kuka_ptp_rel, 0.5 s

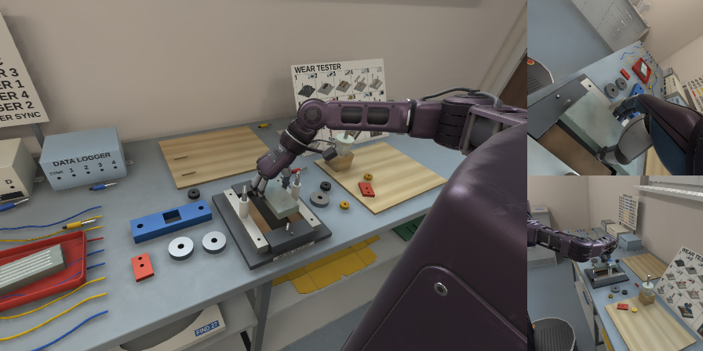R joints 72 44 -87 91 99 -56 -54, 497 -107 94, 9 -10 -99, -3 99 -10, 48, tips 13 8 105, 20 68 105, 5 68 105, -8 35 47, -18 35 43. Torso joints 712. Base. Camera 82 154 514, 69 -39 -61, -44 -90 7

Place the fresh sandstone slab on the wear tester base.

PTP_REL {A1 -1.04, A2 -0.64, A3 -0.37, A4 -1.22, A5 -0.31, A6 0.77, A7 -0.81}
GRIP(32.9)
